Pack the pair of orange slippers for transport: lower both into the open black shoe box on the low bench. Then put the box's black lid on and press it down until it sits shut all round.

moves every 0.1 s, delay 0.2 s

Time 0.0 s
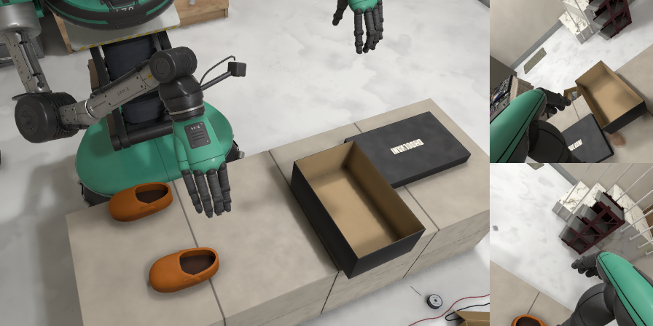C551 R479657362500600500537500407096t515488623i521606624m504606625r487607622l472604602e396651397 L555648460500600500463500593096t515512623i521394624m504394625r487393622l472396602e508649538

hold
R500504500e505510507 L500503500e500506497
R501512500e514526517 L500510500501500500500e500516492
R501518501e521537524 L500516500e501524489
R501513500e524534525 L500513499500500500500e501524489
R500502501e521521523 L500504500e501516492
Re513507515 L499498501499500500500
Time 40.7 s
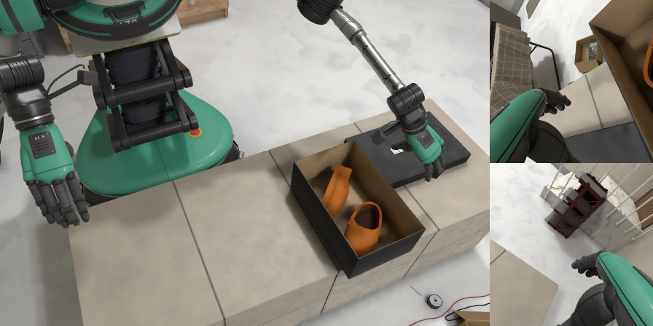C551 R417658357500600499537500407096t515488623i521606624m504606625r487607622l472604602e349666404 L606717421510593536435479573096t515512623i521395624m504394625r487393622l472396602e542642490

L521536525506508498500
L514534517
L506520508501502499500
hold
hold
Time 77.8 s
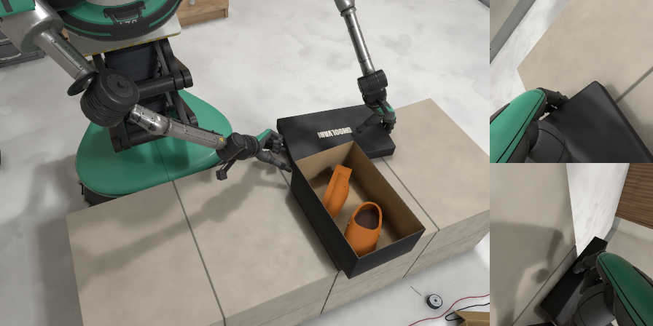C551 R523741445587549491492531595069t515488623i515600625m506544574r490540566l478539560e423653412 L592741467474597501407475473096t515512623i521395624m504393625r487393622l472396602e543630510

hold
Ri498494501 Lm500504500
hold
Ri498494501
Lm499504501
hold
Ri497494501
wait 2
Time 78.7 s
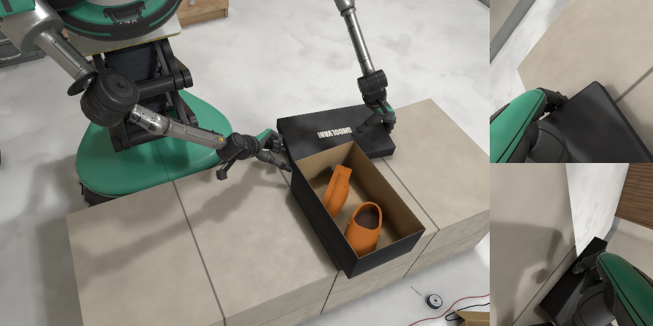C551 R523741446587549492492531595068t515488623i515598626m506544574r490540566l478539560e423653412 L592741467474597501407475473096t515512623i521395624m504393625r488393621l472396602e543630510

hold
hold
Lm500504501
Ri497496500
hold
Ri497497500
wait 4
Ri497496500
hold
hold
Ri497496501
Ri497495501 Lm501505500
hold
hold
Lm500504501
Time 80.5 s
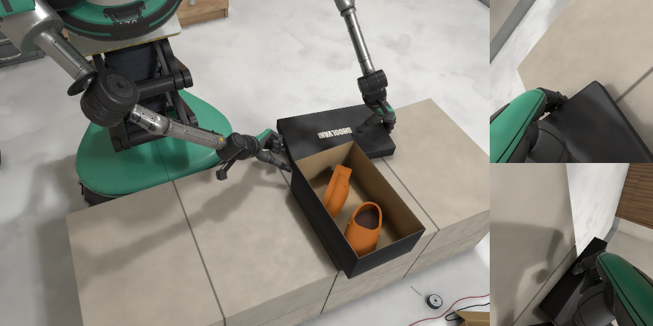C551 R523741445587549491492531595067t515488623i516596626m506544574r490540566l478539560e423653412 L592741467474597501407475473096t515512623i521395624m504394625r488393621l472396602e543630510

hold
Ri497497500
hold
hold
hold
hold
Ri497498500
hold
hold
Lm499505501
hold
hold
hold
hold
hold
Lm500504501
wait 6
Lm501505500
hold
hold
hold
Ri496498500
Lm500504501
hold
hold
Ri497496500
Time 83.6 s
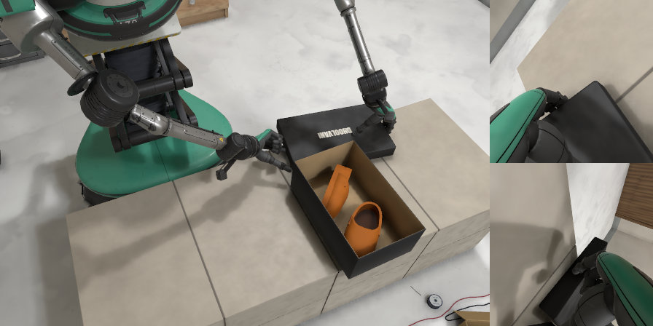C551 R523741445587549491492531595068t515488623i515598626m506544574r490540566l478539560e423653412 L592741467474597501407475473096t515512623i521395624m504394625r488393621l472396602e543630510

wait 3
Lm499505501
Ri497496501
hold
Ri497495501
hold
hold
Ri497496500
Ri497497500
Ri497498500 Lm500504501
hold
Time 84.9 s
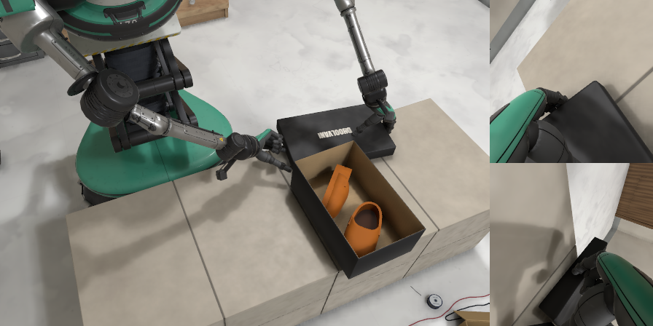C551 R523741445587549491492531595067t515488623i515596626m506544574r490540566l478539560e423653412 L592741467474597501407475473096t515512623i521395624m504394625r488393621l472396602e543630510

hold
Li500513503
Ri498497500
Lm501505501
Ri498498500
hold
Ri497497500 Lm500505501
R505496501 L494499499
R506487503 L493490500
